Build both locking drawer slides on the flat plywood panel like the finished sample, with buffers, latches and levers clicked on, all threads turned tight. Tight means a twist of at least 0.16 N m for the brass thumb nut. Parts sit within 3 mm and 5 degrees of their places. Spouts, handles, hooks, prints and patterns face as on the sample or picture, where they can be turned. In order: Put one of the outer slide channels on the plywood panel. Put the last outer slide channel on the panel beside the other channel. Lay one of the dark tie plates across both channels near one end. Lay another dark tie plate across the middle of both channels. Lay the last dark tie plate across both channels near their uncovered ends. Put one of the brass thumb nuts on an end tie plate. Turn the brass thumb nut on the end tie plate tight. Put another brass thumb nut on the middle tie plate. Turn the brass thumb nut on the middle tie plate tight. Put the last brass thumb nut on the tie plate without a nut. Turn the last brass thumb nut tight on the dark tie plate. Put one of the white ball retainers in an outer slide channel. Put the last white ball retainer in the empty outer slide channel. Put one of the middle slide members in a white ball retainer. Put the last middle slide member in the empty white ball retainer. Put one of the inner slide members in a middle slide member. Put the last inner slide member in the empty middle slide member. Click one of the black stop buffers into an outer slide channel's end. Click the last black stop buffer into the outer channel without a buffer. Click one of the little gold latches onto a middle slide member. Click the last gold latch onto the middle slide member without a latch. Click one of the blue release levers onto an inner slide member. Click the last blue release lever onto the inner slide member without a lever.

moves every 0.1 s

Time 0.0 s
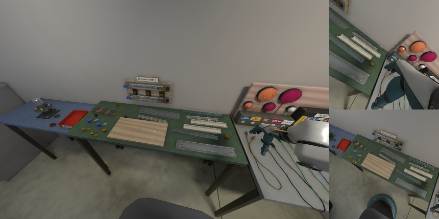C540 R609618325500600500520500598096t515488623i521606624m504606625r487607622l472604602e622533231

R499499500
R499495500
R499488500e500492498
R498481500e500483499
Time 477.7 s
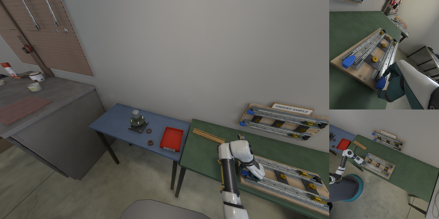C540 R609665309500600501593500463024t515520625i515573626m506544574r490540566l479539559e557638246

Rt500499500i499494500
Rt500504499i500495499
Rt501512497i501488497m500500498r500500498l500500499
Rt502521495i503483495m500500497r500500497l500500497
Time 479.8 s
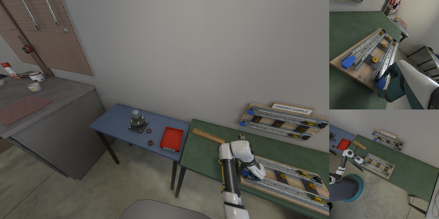C540 R610665309500600501593500463022t515521624i516570626m506545562r490542556l478541551e557638246

Rt500496500i500504500
Rt500493500i500509500m500499503r500499502l500499501
Rm500499506l501497503
Rt500497500i500505500m500500509r499499506l500498505
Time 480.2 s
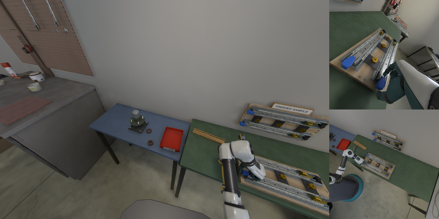C540 R610665309500600501593500463032t515514624i516579626m506543567r490541558l479539553e557638246

Rm500500506r500499504l500499503
Rm500500505l500500502
Rm500500503r500500502l501500502
R499495499r500500502
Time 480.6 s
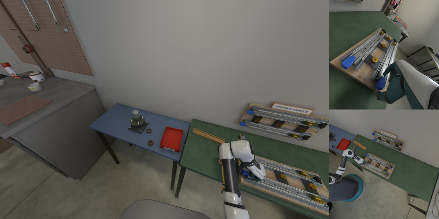C540 R610665309500600501593501463032t515514624i516579626m506543573r490540562l479539556e557638246

R499489499
R500481502m500500501r500500502l500500502
R501475506r500500502
R505477515r500500502l500500502
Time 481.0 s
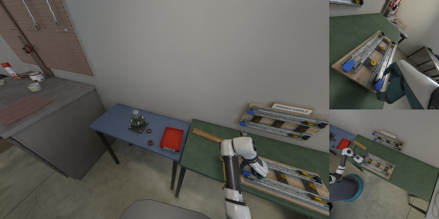C540 R611658310500600501593500463032t515514624i516579626m506543574r490540565l479539559e558637248

R510485527
R514493538
R516497543
R516498543
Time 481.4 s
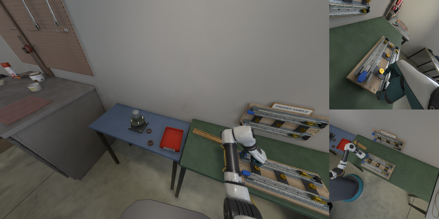C540 R616656325499600500593501463032t515514624i516579626m506543574r490540566l479539559e561631261

R514499539
R511498530500500499500
R507498520
R503497511
